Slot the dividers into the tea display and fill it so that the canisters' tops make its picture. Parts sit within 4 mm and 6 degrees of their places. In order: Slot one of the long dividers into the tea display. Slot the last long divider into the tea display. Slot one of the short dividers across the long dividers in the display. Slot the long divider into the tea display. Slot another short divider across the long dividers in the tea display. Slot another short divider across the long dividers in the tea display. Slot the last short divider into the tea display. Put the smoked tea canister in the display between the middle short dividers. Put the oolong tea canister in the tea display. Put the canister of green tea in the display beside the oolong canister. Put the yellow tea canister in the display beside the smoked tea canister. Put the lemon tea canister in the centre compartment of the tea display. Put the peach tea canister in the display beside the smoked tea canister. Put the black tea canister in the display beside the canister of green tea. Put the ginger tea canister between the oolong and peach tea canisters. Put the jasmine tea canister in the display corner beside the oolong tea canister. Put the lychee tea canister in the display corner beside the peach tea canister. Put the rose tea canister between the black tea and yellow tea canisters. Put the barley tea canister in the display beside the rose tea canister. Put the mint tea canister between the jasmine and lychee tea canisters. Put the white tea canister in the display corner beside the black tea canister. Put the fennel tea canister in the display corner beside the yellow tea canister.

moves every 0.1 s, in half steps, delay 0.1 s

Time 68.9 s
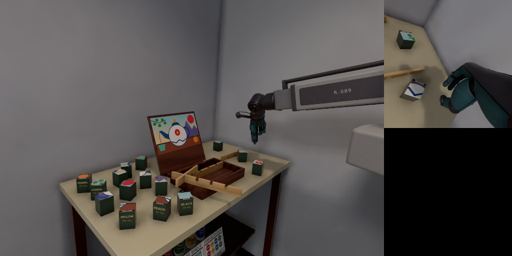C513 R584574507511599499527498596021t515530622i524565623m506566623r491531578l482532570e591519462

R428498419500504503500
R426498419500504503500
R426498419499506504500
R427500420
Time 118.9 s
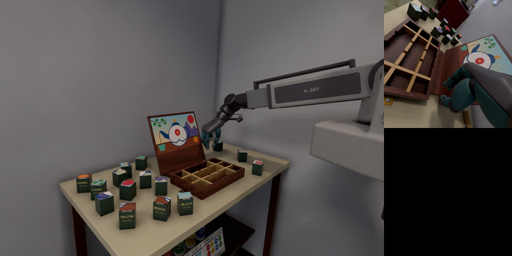C513 R527578491498599516409504459019t515530622i523565623m507564622r491532579l482532570e568521480

R502490507500502500500t500498500i500502500m500503501
R508478516500506500500t500494500i500506500m500507500
R515474536497514500500i500507500
R520476557497524500500
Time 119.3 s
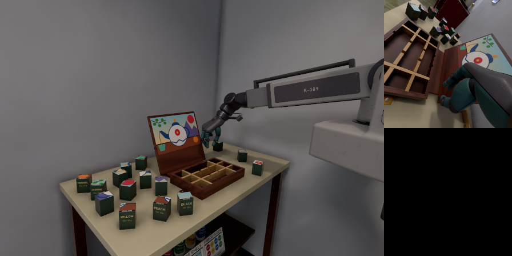C513 R527576492498599516408505460023t514528622i523567623m507567623r491532579l482532570e569520480

R524480575497532500500i500502499
R522484584497538500500
R511492586494540501500
R496502582494540501500
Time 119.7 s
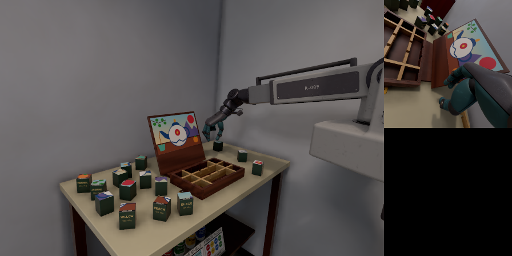C513 R532572506501599513402503481032t514524622i523571623m507571622r491532579l482532570e573516489

R478512579494540501500
R465518576494540501500
R454524575496540502500
R449530572496538502500
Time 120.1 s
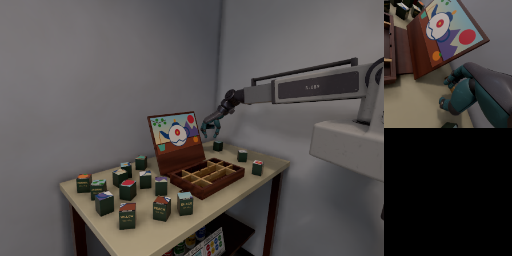C513 R529573522503600508400502509032t514524622i523571623m507571622r491532579l482532570e569518499

R443534570495538504500
R440536567495538504500
R443534562495536504500
R450532553496530505500
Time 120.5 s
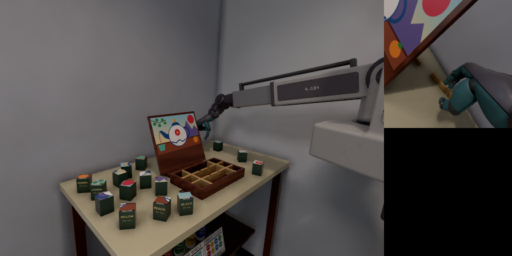C513 R517580537503600502407502536032t514524622i523571623m507571622r491532579l482532570e558525509

R464530538499522504500
R478528526500516503500
R490520513
R498512503
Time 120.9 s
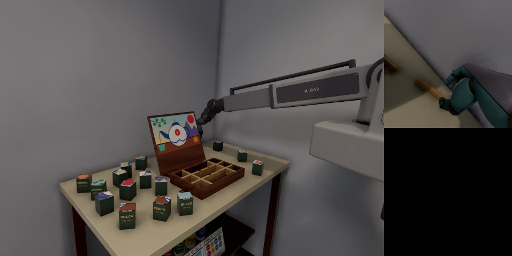C513 R509586546500600500414500552032t514524622i523571623m507571622r491532579l482532570e549531515

hold
hold
hold
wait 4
R502510501t501504500i500498500m500497500
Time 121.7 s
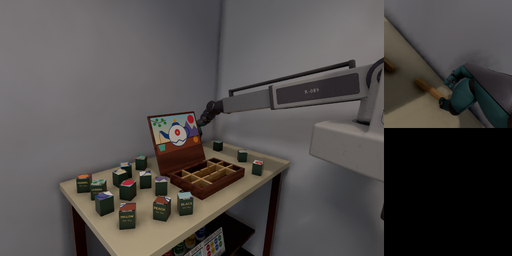C513 R509588546500600500415500552032t514524622i523571623m507571622r491532579l482532570e549532515

R500520503500502500500t501506500i500497500m500496500
R500528503
R502530501t500505500i500497500m500496500
R502528501t500504500i500497500m500496500
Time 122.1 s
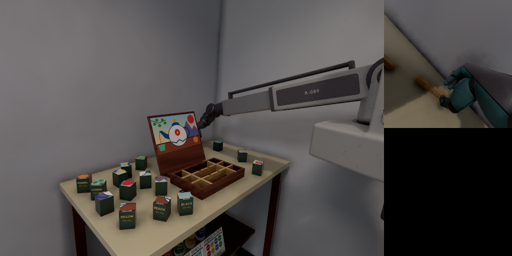C513 R508592546500600500415500553023t515530622i523569623m507567622r491532579l482532570e549535515

R502524501t500504500i500497500m500496500
R502518501t500504500i500497500m500496500
R502512501t500504500i500497500m500496500
Ri500497500m500496500
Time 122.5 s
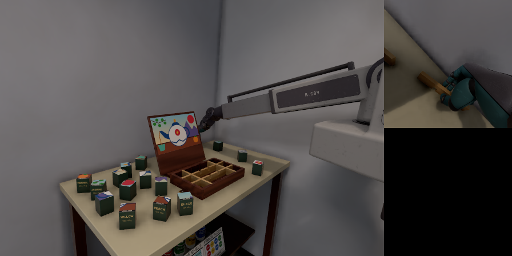C513 R508597546500600500415500553014t515534622i523565623m507562622r491532579l482532570e549540515

Rt500503500i500497500m500496500
Rt499504500i500496500m500496501
Rm500496500
Rt500499500i500496499m500501500
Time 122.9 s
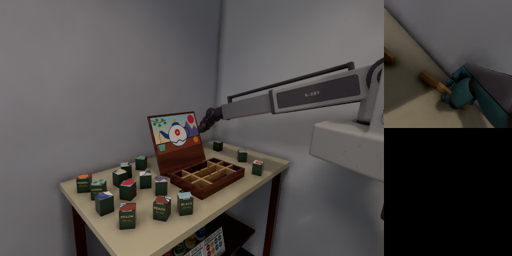C513 R508597546500600500415500553008t515537622i523561623m507559623r491532579l482532570e549540515

Ri500496499
hold
Rt500504499i500503501m500498500
Rt501509497i500502501m499495499r500499497l501500499
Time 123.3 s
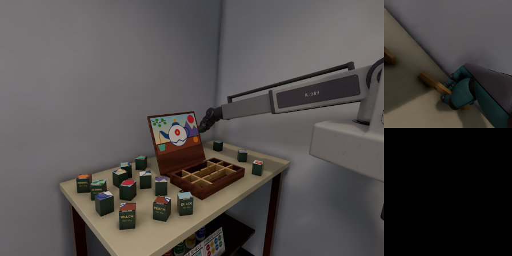C513 R508597546500600501415500553008t515535622i524558622m507560623r491532579l482532570e549540515

Rt501513496i499499500m499493498r500499496l501499496
Rt501512495i499496499m499493496l502499496
Ri499494498m500492496r500499496l502499496
R502498501t500510496r500499496l502500496
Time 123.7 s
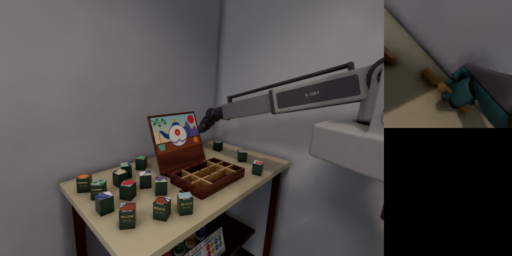C513 R508597546500600500415500553005t516540621i523561622m506558623r491531575l483531567e549540515

R502490501r500499496l501499496
R507482498500498500500i499495499m499493497r500499496l501499496
R522476484500490500500r500499496l500499496
R540474470500480500500
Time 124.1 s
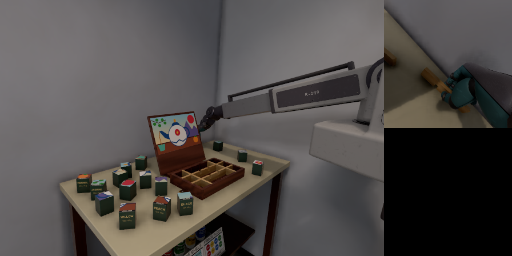C513 R509595545500600501415500552005t516539621i523560622m506558623r492530571l484530562e549539515

R558470456499470502500r500499496
R571468446499464502500r500499496l501501498
R576468439500462500500
R572470437500462500500r500500496l500501499
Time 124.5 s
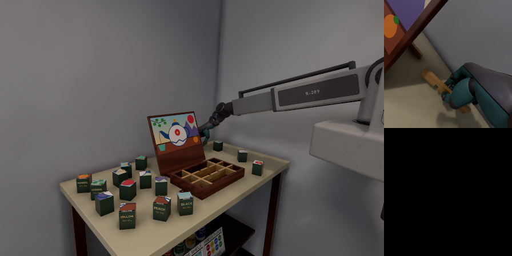C513 R522589535500600501405499532005t515539621i523560622m506558623r492528568l484530558e561534510

R562474434498460499500
R554478431498460499500
R542482424498460499500
R531486418497460500500t499510496r500500497l501500500
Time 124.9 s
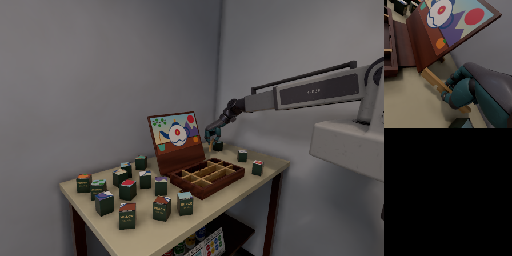C513 R534584521500600502400500505005t515539621i523560622m506558623r492529566l483531557e574528503

R520490413497460500500
R511494408497460500500
R502496404497460500500
R494498401497460500500
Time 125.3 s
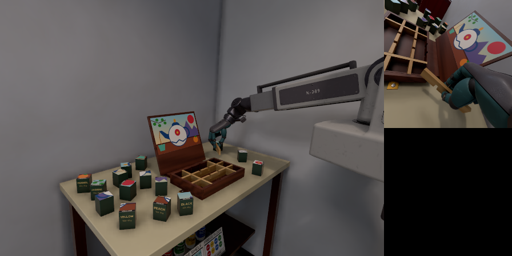C513 R537582502499600501403500477004t515539621i523560622m506558623r492528564l483531556e577526493

R487500398497460500500
R481502396497460500500
R479504394496460499500
R478504396496462499500
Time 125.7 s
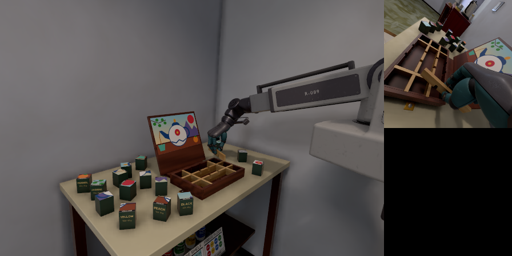C513 R534582481499600501413499450004t515539621i523560622m506558623r492528564l483531556e573526481

R479506404497466500500
R482506417497470500500
R486508435497474500500
R490510453497482500500
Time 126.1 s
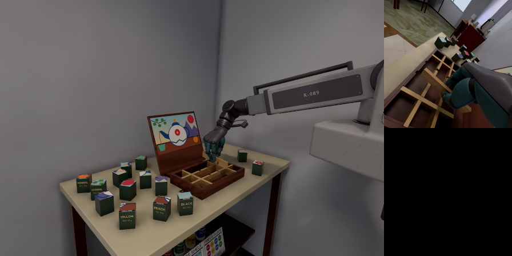C513 R530583462499600499427499431004t515539621i523560622m506558623r492528564l483531556e566526468

R495510476497490500500
R498510493
hold
R500504503
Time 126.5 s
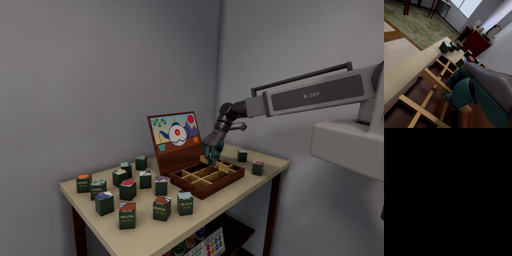C513 R529585457499600498432498427004t515539621i523560622m506558623r492528564l483531556e563528465

hold
hold
R502500501
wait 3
R500498503500498500500
R502498501500496503500t499509497l500500501
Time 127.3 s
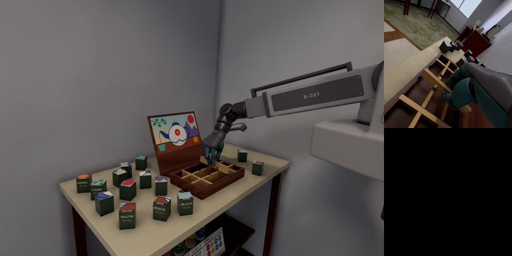C513 R529586457499600498432498427004t515539621i523560622m506558623r492528564l483531556e563529465

R503498502499492504500
R503500502500490507500
R503500502500490507500
R503500502498492506500
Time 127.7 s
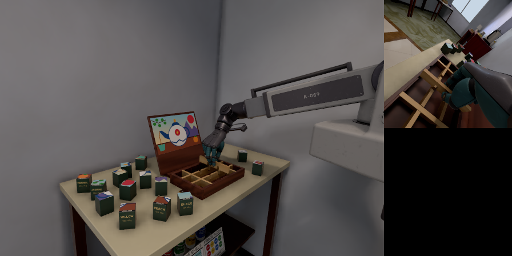C513 R529586457496600498437496423005t514539622i523559622m506558623r492528564l483531556e563529466

R502500501
R502502501499498502500
R502500501500498500500
hold
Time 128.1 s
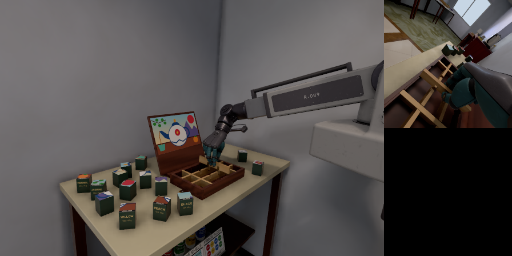C513 R529586457494600497439494421005t514539622i523559622m506558623r492528564l483531556e564530466

hold
R502500501
hold
hold
R500500503
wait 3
R499500502502504497500
R498502503504506495500
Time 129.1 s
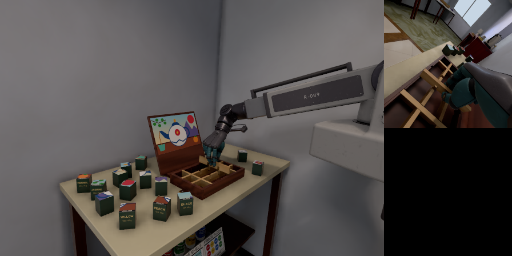C513 R529586457494600497439494421005t514539622i523559622m506558623r492528564l483531556e564530466

R498504503504504495500
R500506503
R500506503500502500500
hold
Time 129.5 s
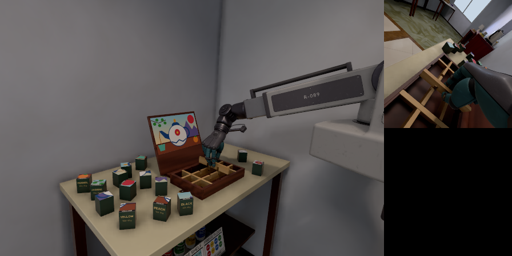C513 R529587457497600500437498422005t514539622i523559622m506558623r492528564l483531556e563530465

R502502501498500499500
R502502501498496499500
R502502501
R503502500500500500500
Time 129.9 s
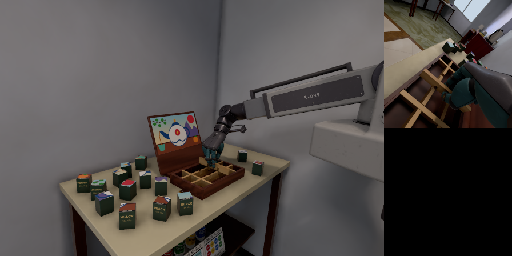C513 R529587457497600499437498422005t514539622i523559622m506558623r492528564l483531556e562531466

R503504500498502499500
R500504503495502496500
R499504502495500496500
R499504502497498498500
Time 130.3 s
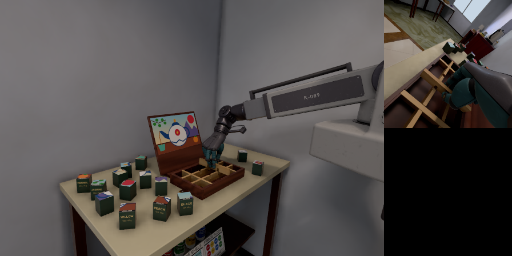C513 R529588457498600498437497422005t514539622i523559622m506558623r492528564l483531556e562531466

R502502504497500498500
R502502507498504499500
R501504506498502499500
R499506502500498500500
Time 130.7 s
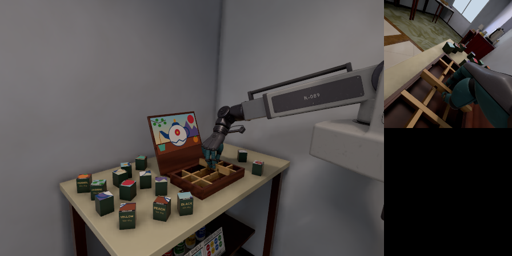C513 R529589457500600496436497423005t514539622i523559622m506557623r492528564l483531556e561532467

R499508502
hold
hold
R500504503
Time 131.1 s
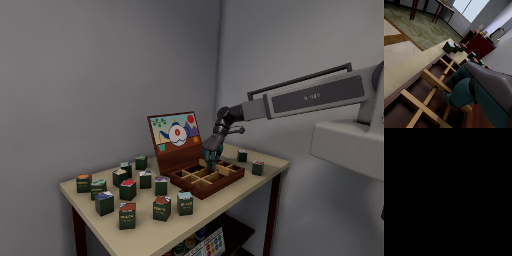C513 R529589457500600496437497422004t514539622i523559622m506557622r492528564l483531556e561533467

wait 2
R500506503t501518493i499491498m500490496r500501499l501500502
R500510503498500496500t503528485i498486495m499485492
R500514503t503529484i498485495m499484492
R500514503t503530484m500483492l500500501
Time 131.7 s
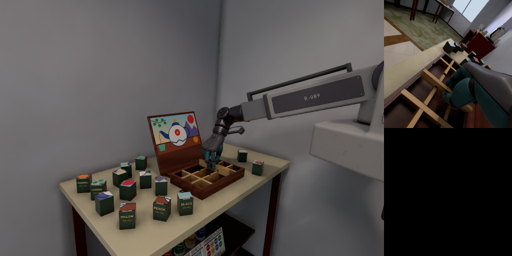C513 R529590457502600495437497422003t514540621i523558622m504557622r492529565l483531557e561533467

R500516503i498485495m502483492
R500516503m504483491
R500516503
R502516501m499484491l501500500
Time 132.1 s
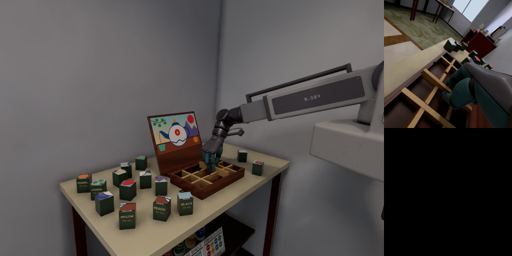C513 R529593457502600495437497422003t514540622i523558622m505557623r492529564l483531557e560535468

R500514503
R500516503
R503514502
hold
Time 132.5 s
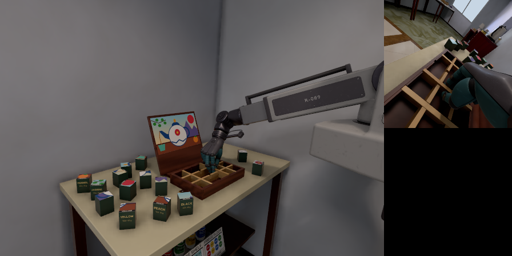C513 R529594457502600495437497422003t515539622i524558622m507556622r492529564l483531557e560537468

hold
hold
R502506501t504534480i497482493m497482490
R502508501t504535479i496481493m497481490
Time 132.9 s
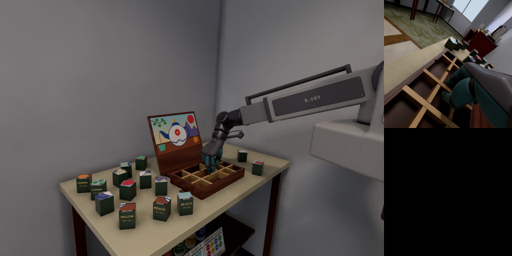C513 R529595457502600495437497422003t515539622i524558622m507557623r492529564l483531557e560537468

R502510501
R503512502
R502512504
hold
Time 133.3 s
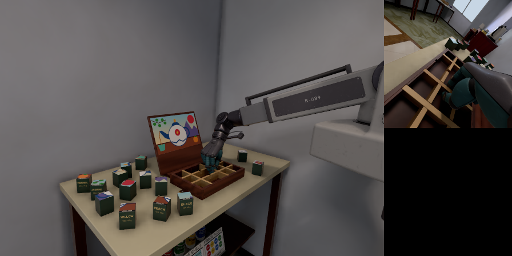C513 R529595457502600495437497422002t514539622i518557621m507556622r492529564l483531557e560538468

hold
R500510503t502519492i502490497m498490496
R500508503t500499500i500499500m500499500r500501500
Ri499501500m500501500r501500500
R502508504r500499500
Rt500500499i499501500m501501500r500499500
Rt500499500m501501500r499500500
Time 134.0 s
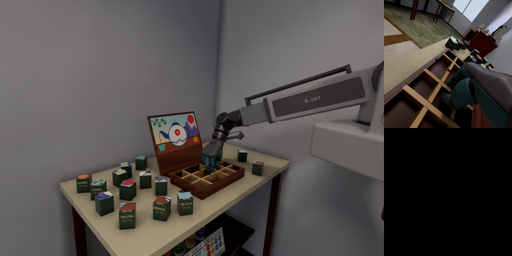C513 R529596457502600495437497422006t514537622i518559622m507558623r493529565l483531557e560538468

Rt500495500i499505501m501505500l500500501
Rt500491500i502508501m500507500r499501505l500500506
Rt500493500i503508501r499501506l500499507
Rm499503500l500501509
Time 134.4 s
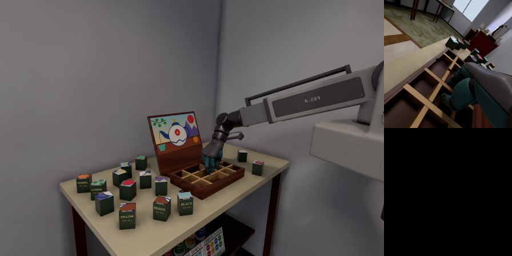C513 R529596457502600495437497422014t514533622i519563623m507562623r492529566l483530558e560539468

R500498503t501500500i502501500r499501503l500501505
R500496503i502499500m499500500r500501503
R500496503i502498500r500501503l500501502
R502490501r500501503l500501502
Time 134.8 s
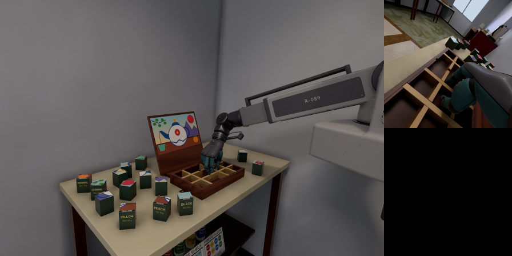C513 R529596457502600495437497422021t515530622i522567623m506565623r492531573l482531565e560538468

R500478500l500501502
R502466507498502499500r500500502l500501502
R504456521495506496500l500501502
R508458539493514492500r500500502l500501502
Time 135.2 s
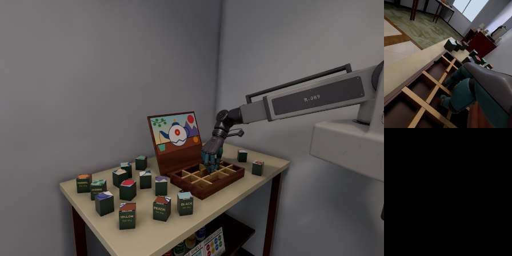C513 R529592457502600495437497423020t515530622i523565623m506565623r492532576l482532567e560535468

R512468561491524488500l500500503
R515484576490532487500
R516492582487534488500
R517496580485534486500
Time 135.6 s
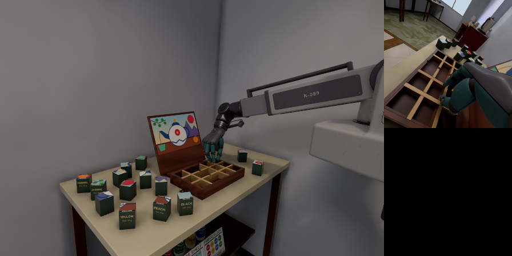C513 R531585468508599488425498434020t515530622i523565623m506565623r492532578l482532570e563530478

R519498582485534486500
R519500582486534489500
R517502580484534491500
R514502578484534491500
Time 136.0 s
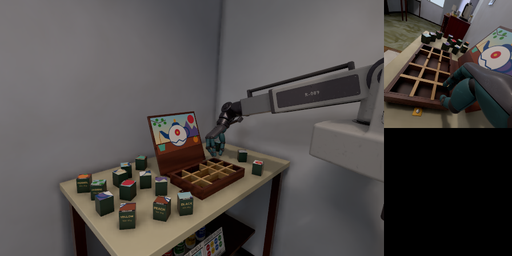C513 R535584484511596474411499455020t515530622i523565623m506565623r492532579l482532571e567531494

R508502573484532491500
R503502570483532492500
R498502566484534495500
R492502561482534497500
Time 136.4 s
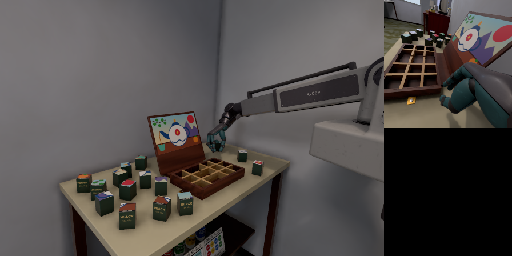C513 R537585499509591460403500477020t515530622i523565623m506565623r492532579l482532571e571534508

R484502555481534498500
R477504550481534498500
R469504544480532500500
R460504537482532501500
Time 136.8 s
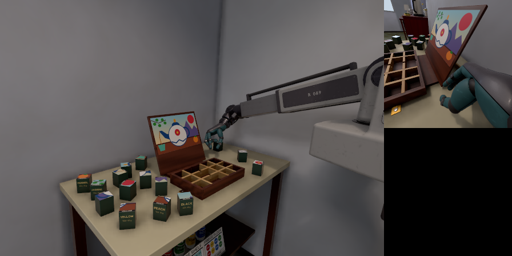C513 R533585510499585447400501502020t515530622i523565623m506565623r492532579l482532571e573538519

R450502530480534503500
R440502523481534506500
R431502516481532506500
R424504511481534508500
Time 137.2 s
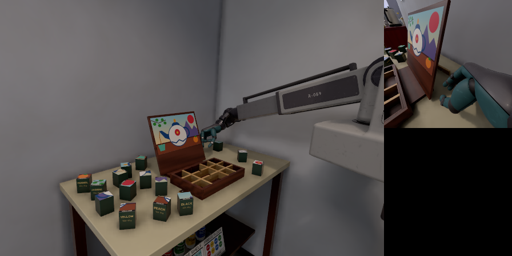C513 R523585517484576437403501525020t515530622i523565623m506565623r492532579l482532571e570542523

R421506508481534508500
R422506507483532510500
R431506506486528509500
R445508504488524509500
